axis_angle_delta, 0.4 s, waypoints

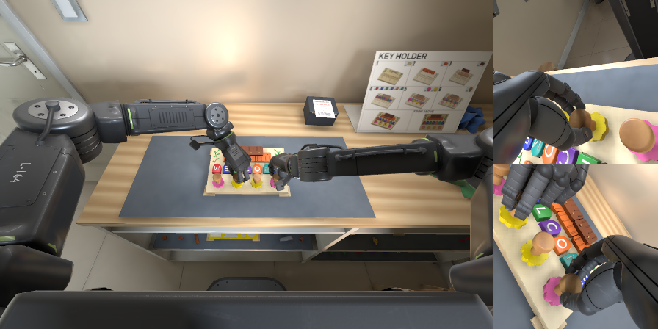R 443 -96 69, -1 -1 -100, 91 41 -1, 20, tips 11 23 104, 21 55 105, 5 56 105, -8 34 48, -18 34 44. L 444 33 68, 0 1 -100, 70 71 0, 21, tips 13 -23 105, 20 -56 105, 5 -57 105, -8 -35 48, -18 -34 43. Base. Head 0 54. Camera 128 0 570, 59 0 -81, 0 -100 0

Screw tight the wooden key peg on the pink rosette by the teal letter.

right position: 0.1 0.0 0.1; rotation: 0.03 -0.05 -1.00 16.2; gripper: 0.5; thumb: 0.2 1.2 -0.3; index: -0.2 -0.9 -0.3; middle: 0.0 -0.6 -0.2; ring: 0.0 0.1 -0.1; little: 0.0 0.1 -0.1
left position: 0.0 0.0 0.2; rotation: 0.00 0.00 -1.00 16.0; gripper: 0.6; thumb: 0.0 -1.3 -0.4; index: -0.1 0.7 -0.2; middle: 0.0 0.7 -0.3; ring: 0.0 0.0 0.0; little: 0.0 0.0 0.0
base: 0.0 0.0 0.0
